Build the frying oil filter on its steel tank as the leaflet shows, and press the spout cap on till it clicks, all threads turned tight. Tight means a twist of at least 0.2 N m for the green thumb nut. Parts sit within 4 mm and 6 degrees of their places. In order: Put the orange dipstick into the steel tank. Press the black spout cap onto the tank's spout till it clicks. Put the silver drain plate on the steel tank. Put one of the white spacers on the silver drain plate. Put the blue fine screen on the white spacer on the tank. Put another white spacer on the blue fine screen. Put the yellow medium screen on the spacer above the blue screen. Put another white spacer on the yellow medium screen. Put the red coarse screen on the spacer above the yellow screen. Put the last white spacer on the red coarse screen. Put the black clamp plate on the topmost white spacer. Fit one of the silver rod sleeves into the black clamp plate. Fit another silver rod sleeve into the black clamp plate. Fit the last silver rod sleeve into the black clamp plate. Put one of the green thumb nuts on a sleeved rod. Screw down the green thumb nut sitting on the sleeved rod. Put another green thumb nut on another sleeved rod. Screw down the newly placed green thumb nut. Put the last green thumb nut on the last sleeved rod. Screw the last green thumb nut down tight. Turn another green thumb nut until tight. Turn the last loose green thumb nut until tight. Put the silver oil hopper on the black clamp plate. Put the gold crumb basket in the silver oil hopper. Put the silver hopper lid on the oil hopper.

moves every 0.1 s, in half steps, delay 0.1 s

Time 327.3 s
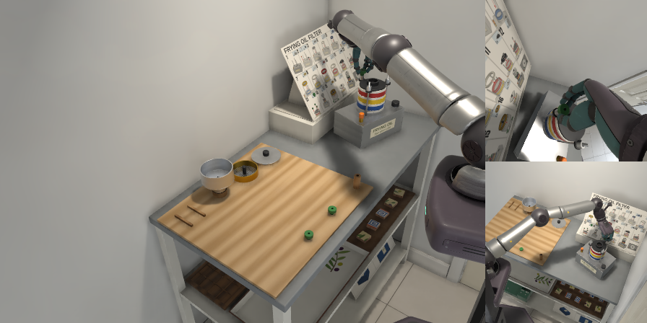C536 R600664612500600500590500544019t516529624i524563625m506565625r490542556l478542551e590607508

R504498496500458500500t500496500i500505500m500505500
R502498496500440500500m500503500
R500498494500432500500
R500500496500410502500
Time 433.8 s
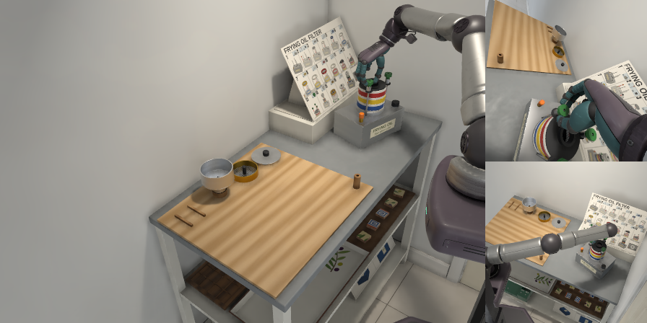C536 R600664588501600500401501486022t515526624i523563625m507563625r490540566l479539559e641600510

R500496496500616502500t502524492i499490497m499491496l501500497
R500496496500626502500t504522493m499490496r500500497
R500498496502632502500t504523492i498490497m499488495r500500497l501501498
R500498496502628500500t505523492l500500498
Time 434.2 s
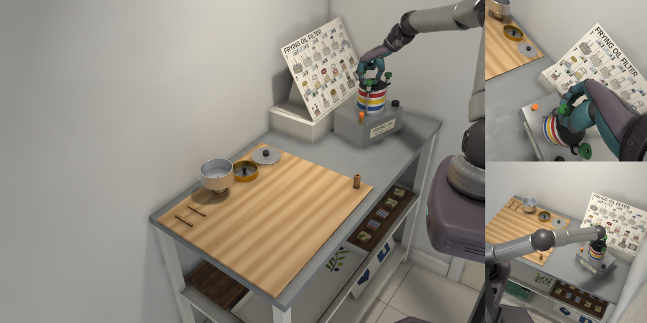C536 R600664588500600499414501551018t513529624i524561625m506563625r491540562l479539556e646582499

R500498496502620500500r499500497l500500498
R502498498502610500500l500500498
R502498496502604500500t506522493r500501497l500501498
R502498496502598500500
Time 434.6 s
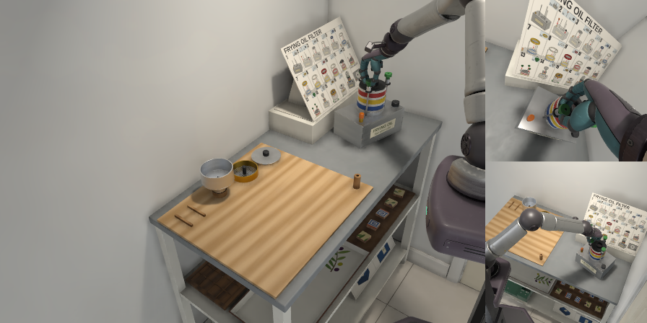C536 R600664588500600499467501595017t513530624i523562625m506564625r490540559l479540553e628566490

R502498496500598498500
R502498496500602498500i499489496r500501499l500501498
R502498496500610496500
R502496496502618496500
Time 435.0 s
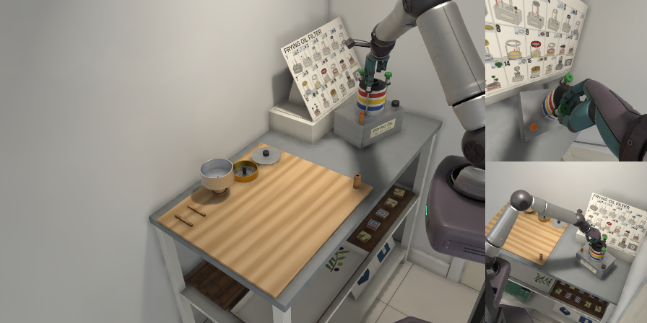C536 R600664588498600499534502594017t515530624i524562625m506563625r490542557l478541551e589569484

R502496496502626496500r499501499e364612503
R502496496502630496500
R502496496500632496500
R502496496500630498500t503518494i498491497m500490496
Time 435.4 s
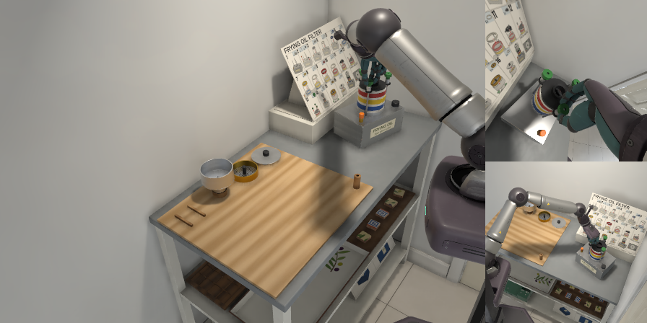C536 R600664588499600500589501546017t515530624i524562625m506563625r490542556l478542551e570588487

R502496496500626498500t503516496i498492498m500491497
R502496494500602498500t502508498i499496499m500496498
R502496494498562500500t501500500i501500500m499500500
Rt501499500i500503500m499502500
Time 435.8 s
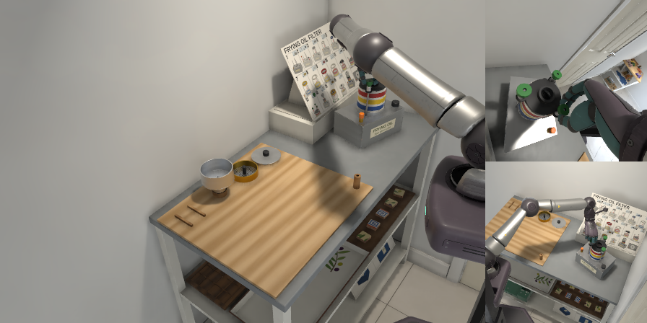C536 R601664588501600501599499485020t513528624i525562625m507564625r490543556l478542551e577604500

R500498494498508502500t502497500i500505500m499504500
Rt501497500i500505500m500504500
hold
Ri500502500m500502500r500499502l500499501
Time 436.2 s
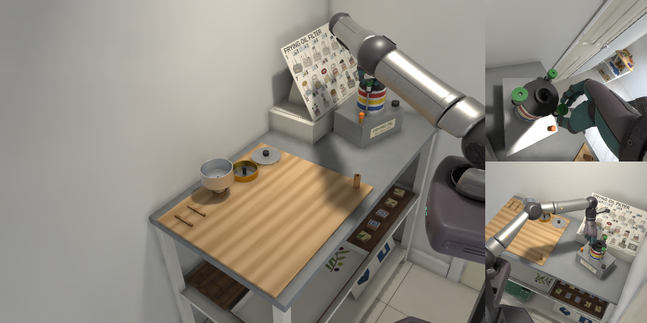C536 R600664587500600500598500482028t515525624i525568625m506568625r490543556l478542551e578605502

Rr500499504l500499504
Ri499501500m500501500l501498504
Ri499501500r500499506l500500504
R502496498502494500500l500500502
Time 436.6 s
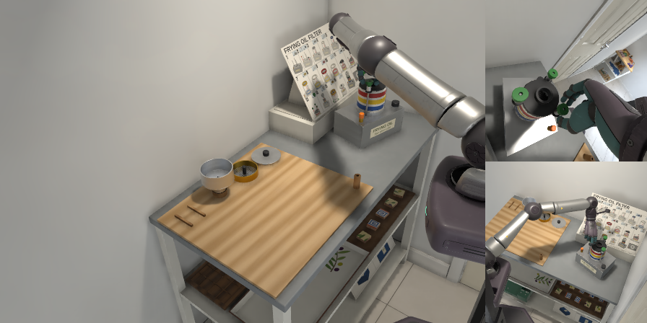C536 R600664587500600500598500482030t515524624i524569625m506569625r490541561l478540555e578605502

R502496498502460500500r500499505l500500502
R502496498500422500500r500500502
R500496496500388500500r500500502l501500502
R500498494500372500500
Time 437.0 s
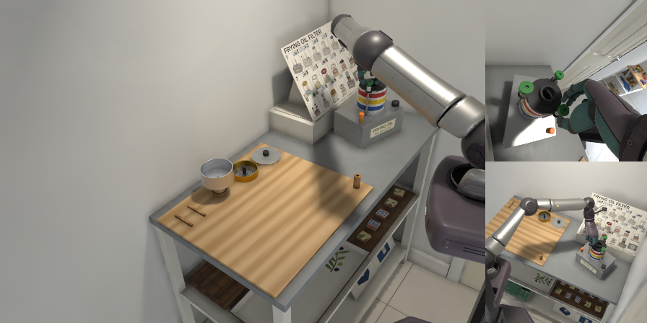C536 R600664588499600499598501518030t515524624i524569625m506569625r490540565l478540557e572595493

R502498494502364500500
R502500494502360500500l500500501
R500500496502366500500
R500500496504378500500l500499501
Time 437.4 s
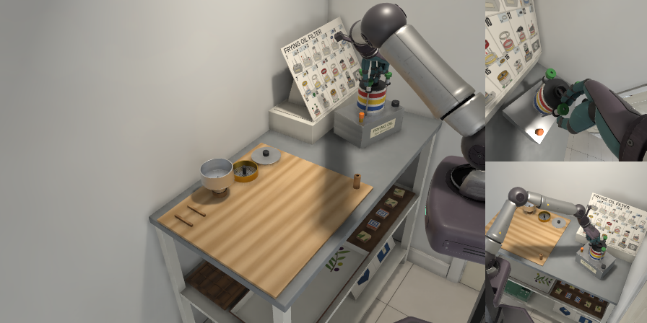C536 R601664588499600498563502578030t515524624i524569625m506569625r490540566l478540559e574580484

R500498498504388500500
R498494498504396500500
R498492500504400502500
R498490500504402502500
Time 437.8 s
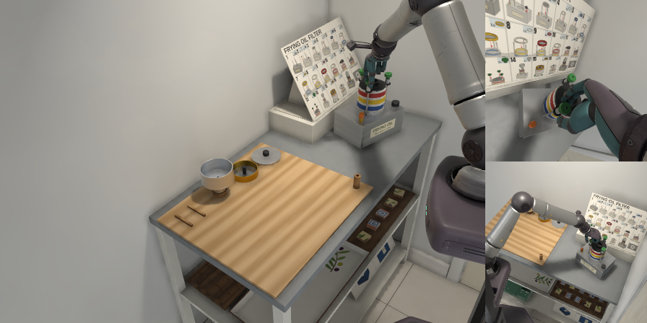C536 R600665587501600498495502600030t515524624i524569625m506569625r490540566l478539559e608564487

R500490500502398502500
R500490500502390502500
R502490500502380504500
R504490500502370506500
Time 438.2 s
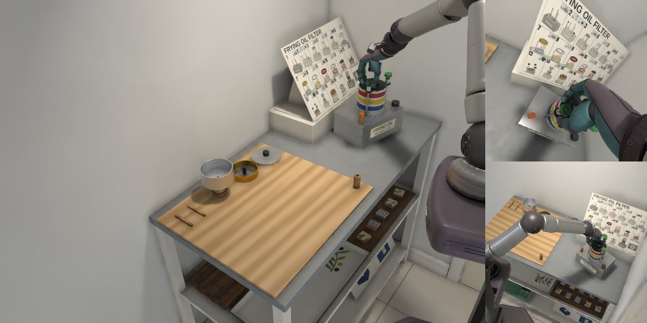C536 R599665587502600499436502577030t515524624i524569625m506569625r490540566l478539559e638571493

R506492500500364506500
R506494500500362504500t500503500i500499500m500498500
R506498498500394504500t500505500i500491500m500495500
R504498496500438502500t500505500i500496500
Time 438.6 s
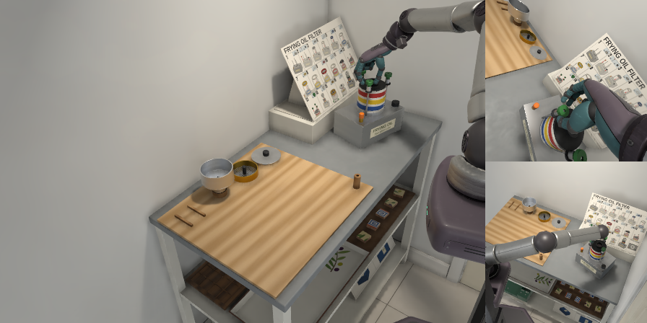C536 R600664588501600500402501518028t515525624i524568625m506568625r490540566l478539559e647586502

Rt500500499i500495500m500495500
Rt500499500i500497500m500495500
R500498498498500500500t501512497i499495499m500496498r500500499
Rt503529490i498488495m500489494r500500497l501500498
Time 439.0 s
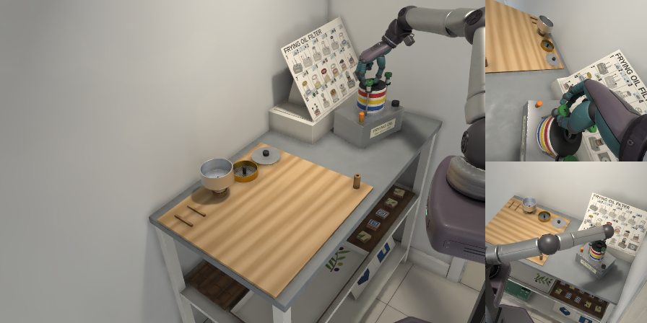C536 R600664587500600500400500501021t515526624i524562625m506563626r490540566l478539559e645594506

R502498498500502500500t505542480i497482492m499482490
Rt504538482m499483491r500500497l501501497
R500496498500512502500t503533486i498486494m500485493r500500497
R500496498500528502500t503536483i497484493m500483492r500500497l501501498
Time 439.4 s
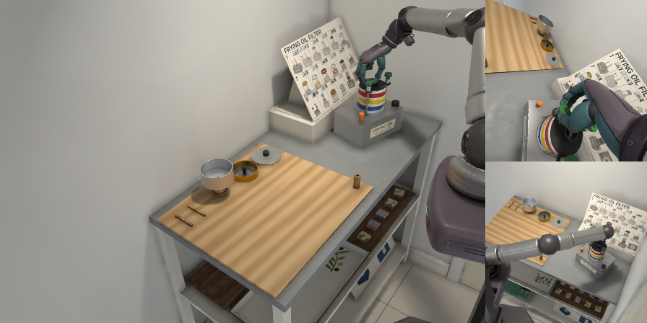C536 R600664587500600500400500503016t516530624i524560624m506563624r490540562l479540556e645593506

R500498498500540500500r500500497l500500498
R500498498502546500500t503532486i498487495m499485493r500500497l500500498
R500498500502548500500t505533485i498486494m500484492l500500498
R500498500502548500500t506532486i498487495m500484493r500501497l500501498
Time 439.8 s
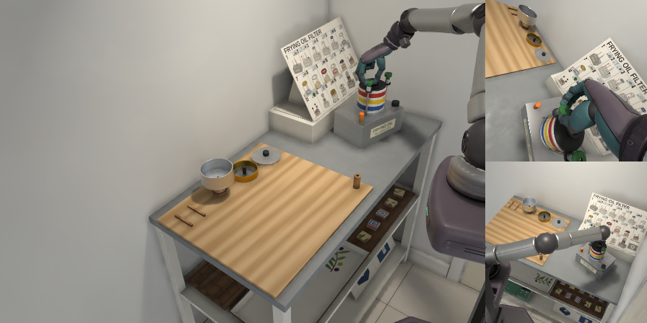C536 R600664587500600500404500527016t513530624i523560624m505563625r490540559l479540553e648586502

R500496500500536500500t506531487m500484493l500501498
R500496500500522500500t506530487m500485493
Rt506530488i498488495r500501499l500501499
Rt506529488
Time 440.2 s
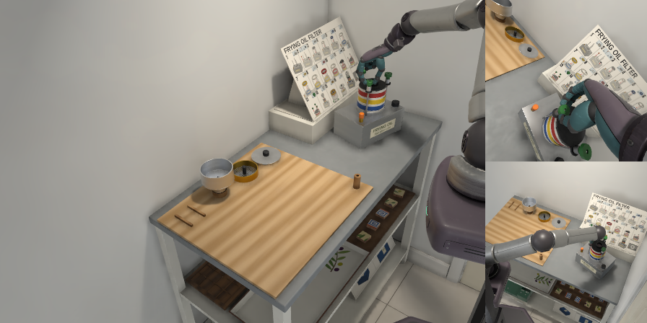C536 R600664587500600499409500542016t513530624i523560624m506564625r490541557l478541552e648582499

Rr500502499
Ri498489496
R502498500502508500500
R500498500502530500500
R500496500500546500500
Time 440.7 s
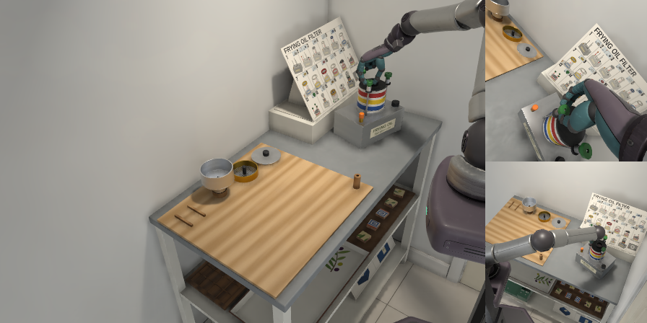C536 R600664587500600500412500547016t513530624i523560624m507564625r490543556l478542551e647580498

R502496500500540500500t507528489
hold
hold
hold
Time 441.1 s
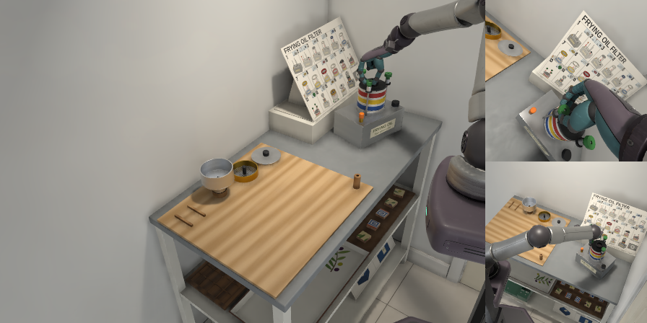C536 R600664587500600499421500562017t514530624i523560624m507564625r490543556l478542551e645576495

R502498500502526500500
R502498500502546500500
R502496498502544500500
hold
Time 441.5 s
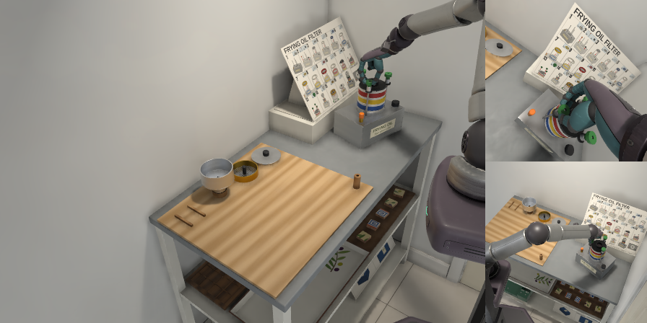C536 R600664587499600500434500575017t514530624i523561624m507564625r490543556l478542551e641572493

R502496500500510500500
hold
Rt507529488
hold
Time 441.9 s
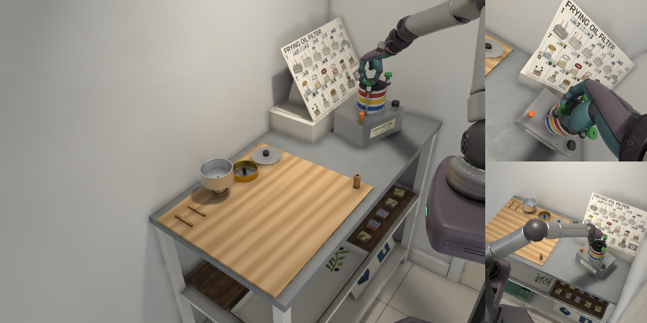C536 R600664588499600500437500578017t515530624i523561624m507564625r490543556l478542551e640571493

R502498498500514498500
R502498498500538498500
R502498498500546498500
R502496498502534500500
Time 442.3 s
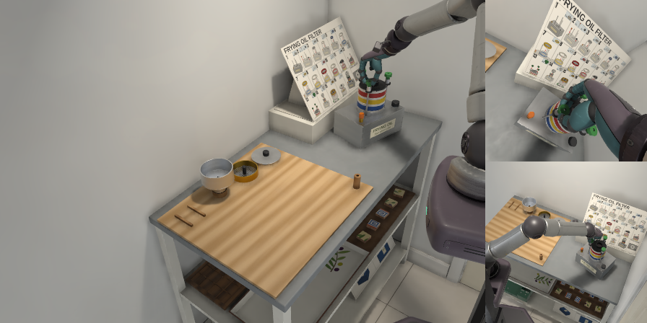C536 R600664588500600499450500587017t515530624i523561625m507564625r490543556l478542551e634568491

hold
hold
R502498498500502500500
hold
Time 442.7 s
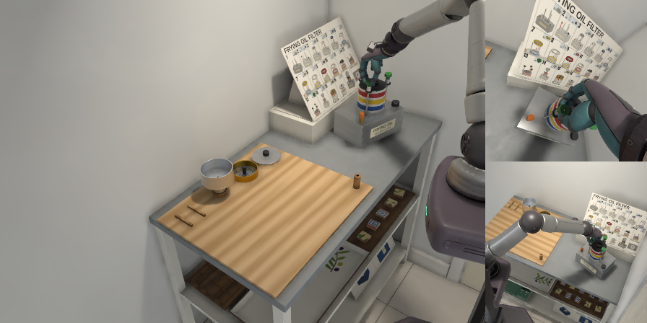C536 R600664588500600500456500590017t515530624i523561625m507564625r490543556l478542551e631566490

hold
hold
R502498498500526500500
R502498498500548500500
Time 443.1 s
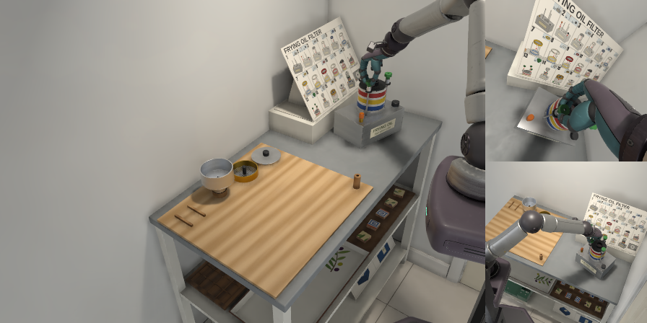C536 R600664588500600500459500591017t515530624i523561625m507563625r490543556l478542551e630566490

R502496498500544500500
hold
R504496498500510500500
hold
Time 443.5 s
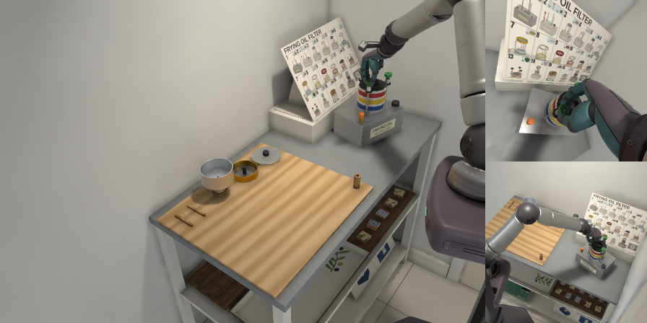C536 R600664588499600500477500597017t515530624i523561625m507564625r490543556l478542551e621564488

hold
hold
R502498496500526498500
R502498496500546498500
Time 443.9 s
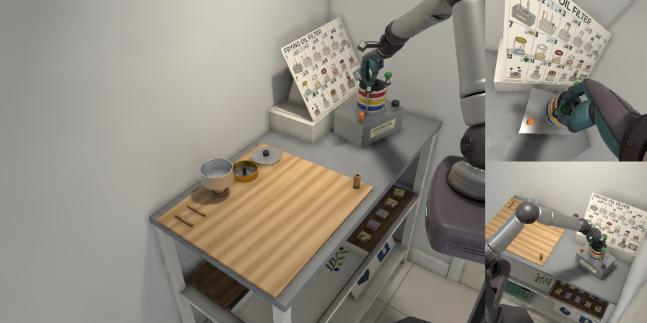C536 R600664588499600499478500598017t515530624i523561625m507564625r490543556l478542551e620564488

R502496496502544498500
R502496496502526500500
Rt507530487i498487495
hold
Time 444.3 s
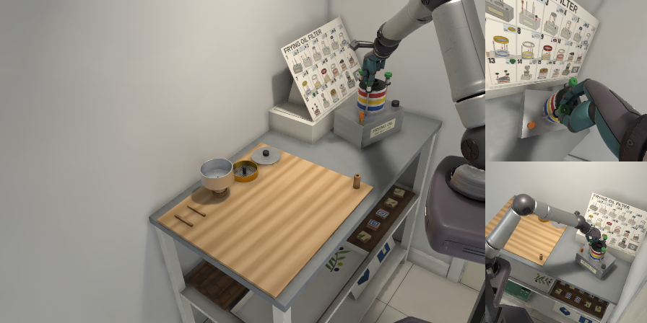C536 R600664588500600500500500600016t514531624i523561625m507564625r490543556l478542551e607564486

hold
R504498498500526498500
R504498498500546500500
R502496498500544498500
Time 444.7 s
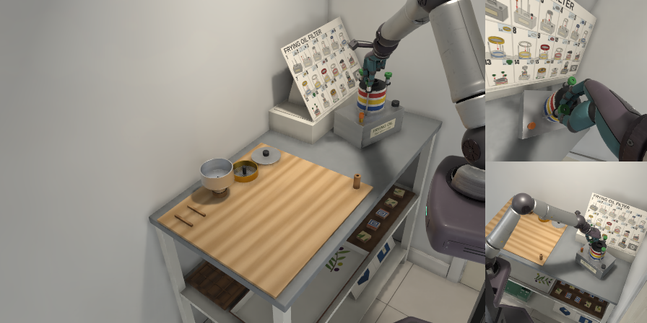C536 R600664588500600500507500600016t515531624i524561625m507564625r490543556l478542551e605564486

hold
R504496496500510500500
hold
R504496496500502500500
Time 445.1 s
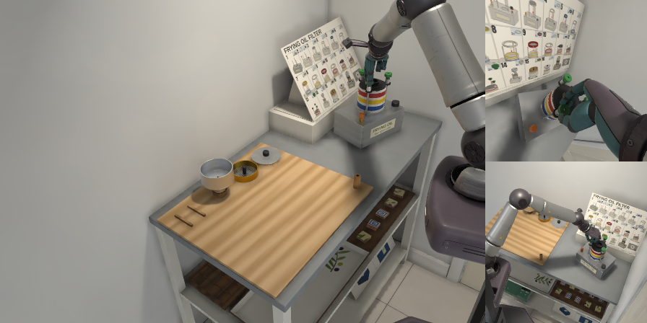C536 R600664588500600500522500598016t515531623i524561625m507564625r490543556l478542551e594566484

hold
hold
R504498496500526500500
R504498496500546500500
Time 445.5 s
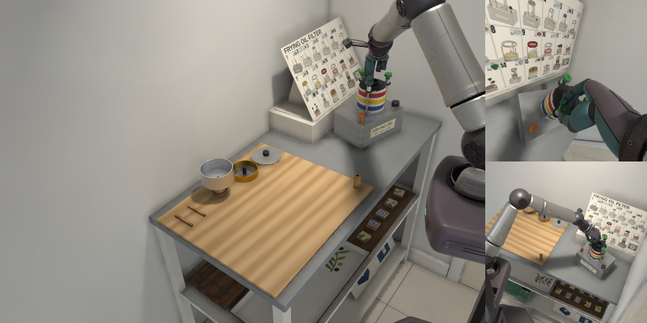C536 R600664588500600500523500597016t515531623i524561625m507564625r490543556l478542551e593566484

R502496496500544498500
R502496496500526498500t508530487m498483492
hold
R504496496500504500500
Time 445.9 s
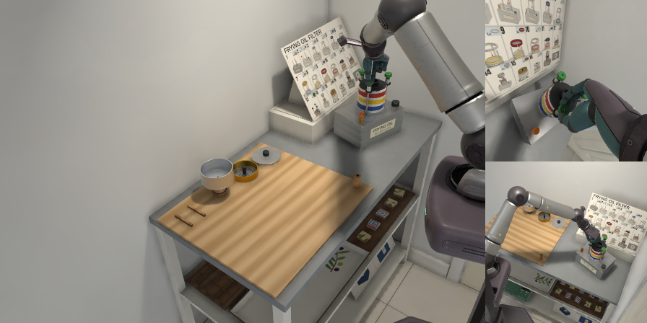C536 R600664588500600500543500590016t515531623i524561625m505564625r490543556l478542551e583571483

hold
Rt507531487i498486495m501485494
R504496496500514500500
R504496496500538500500
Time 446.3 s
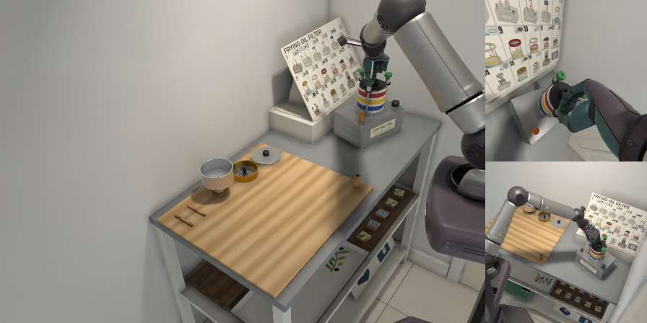C536 R600664588500600500545500589016t516531624i525561625m506564625r490543556l478542551e582572483

R502498498500546500500t506529488i497486495m500484493
R502496498500534500500
R502496496t507527489i497488496m499484493
R502496496500506500500
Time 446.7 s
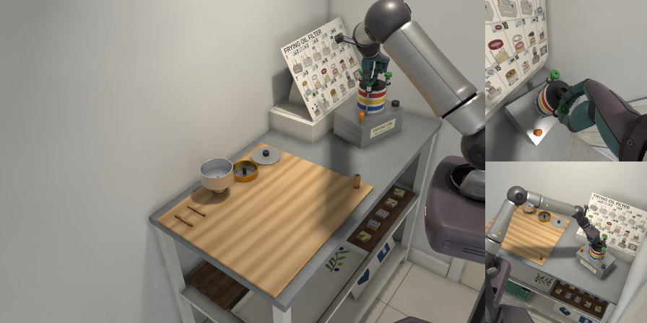C536 R600664588500600500562500579016t515531624i525561625m506564625r490543556l478542551e576577483

Rt508526490i497489496m499485493
Rm500486494
R502498496500504500500t507525491i497489496m500487495
R502498496500518500500t507524491
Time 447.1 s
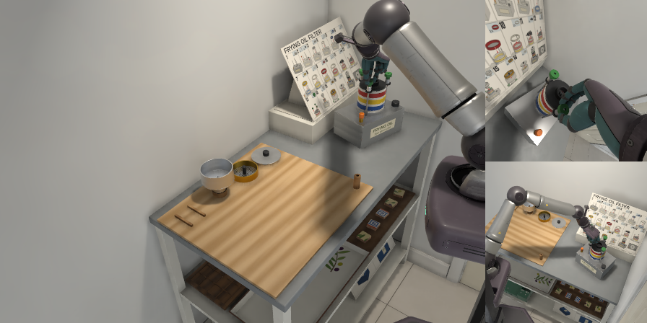C536 R600664588500600500563500578016t515531624i525561625m505564625r490543556l478542551e575577483

R502498496500532500500
R502498496498530500500m500488494
Rt507523491
hold
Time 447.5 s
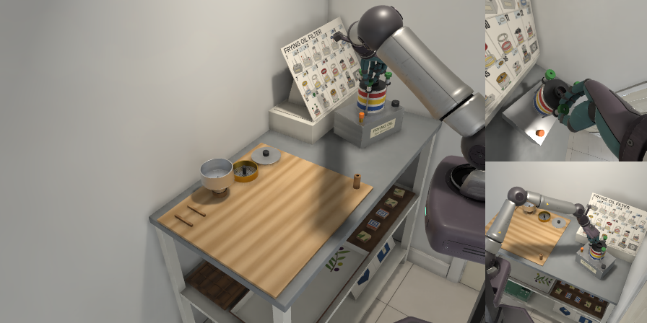C536 R600664588500600500573500568016t515531624i525561625m505564625r490543556l478542551e572581484

R504496496500502500500t508524491
Rt508525490i497488495m500487494
hold
hold
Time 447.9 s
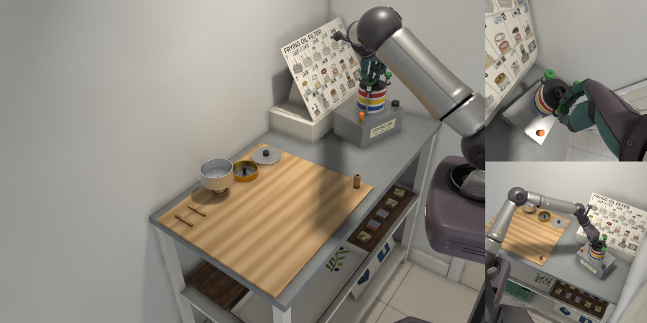C536 R600664588500600500574500567016t515531624i525561625m505564625r490543556l478542551e572582484

R504496496500526500500t508527489i496487495m500486494
R502496496500548500500t508528488i496486495
R502498496500544500500
R502496496500526500500
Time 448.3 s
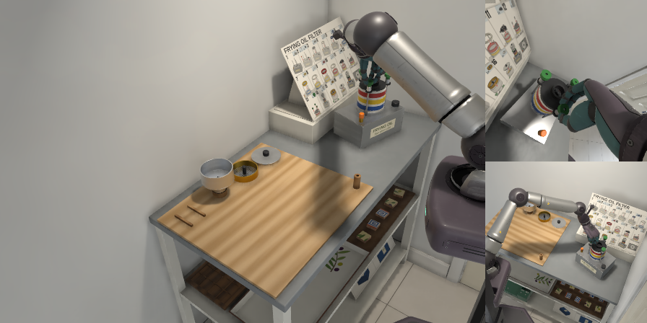C536 R600664588500600500584500554016t515531624i525562625m505564625r490543556l478542551e571585485

R504496496
hold
hold
hold
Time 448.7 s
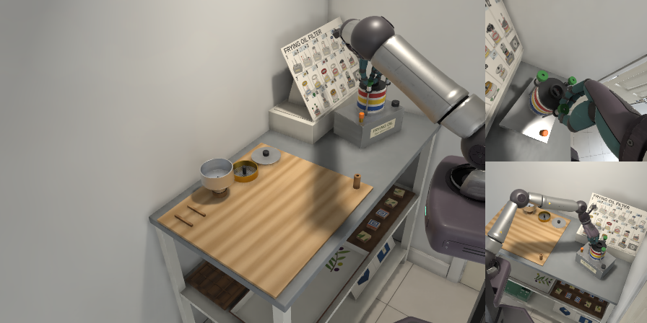C536 R600664588500600500587500549016t515532624i525562625m505563625r490543556l478542551e570587486

R504496496500526500500
R504496496500548500500
R504498496500546500500
hold
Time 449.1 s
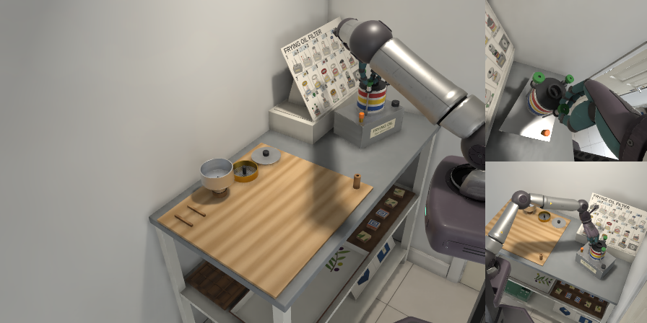C536 R600664588500600501595500532015t513532623i525561625m505564625r490543556l478542551e570592489

hold
Rt511526489
hold
Rt512526490i497487495
hold
Rt508517494i497492497m500491496
Rt502504499i499498499m500498499
Rt500498500i500502500m500502500
